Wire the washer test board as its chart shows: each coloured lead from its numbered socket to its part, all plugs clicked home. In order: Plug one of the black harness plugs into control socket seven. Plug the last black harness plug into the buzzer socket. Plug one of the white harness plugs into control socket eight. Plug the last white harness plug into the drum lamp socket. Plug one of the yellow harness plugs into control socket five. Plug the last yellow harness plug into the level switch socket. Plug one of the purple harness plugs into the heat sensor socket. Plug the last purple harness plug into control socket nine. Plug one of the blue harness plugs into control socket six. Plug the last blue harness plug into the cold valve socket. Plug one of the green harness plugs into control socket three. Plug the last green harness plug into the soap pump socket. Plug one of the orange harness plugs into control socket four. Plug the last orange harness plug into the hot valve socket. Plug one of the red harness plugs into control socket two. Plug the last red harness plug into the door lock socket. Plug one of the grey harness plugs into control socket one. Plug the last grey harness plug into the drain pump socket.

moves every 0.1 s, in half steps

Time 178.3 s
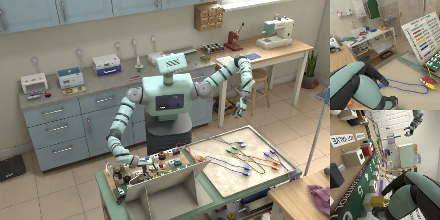C533 R476811567544580459589468534016t512520604i513560605m506537562e413803640 L594769641451587491480499598015t512480604i513441605m506464562e616729741

R464434535507514503500 L539504527505470498500e486494529
R459418542515524506500 L549506533506464500500e483494532
R461418542521534506500 L559506535506458500500e480494533
R464426540527540507500 L565508537508456501500e479496530
R466440536530544506500 L568512539508456501500e484502528
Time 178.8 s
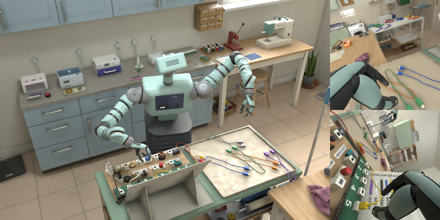C533 R465792578527589463596471501016t512520604i513559605m506537562e396793645 L610771649456587479446493584015t512480604i513441605m506464562e610728751

R466452536529544503500 L573512538508454501500e489508526
R465460538530542501500 L576510542507454503500e495512524
R463466539530542499500 L577512544507454503500e496512520
R460470540531542498500 L580512543507454503500e491500511
R457474541530542495500 L581512544507454503500e486486503
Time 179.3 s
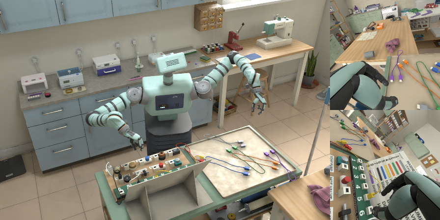C533 R454783589515597481586478454016t512520604i513559605m506537562e383777653 L632775660464587466416485552015t512480604i513441605m506464562e608730759

R456476540528542494500 L583512545507454505500
R456478540529540492500 L583512545507454505500
R457478543529540488500 L583512545506454507500
R457478543528540485500 L583512545504454506500
R455480542528540485500 L583512545502454505500
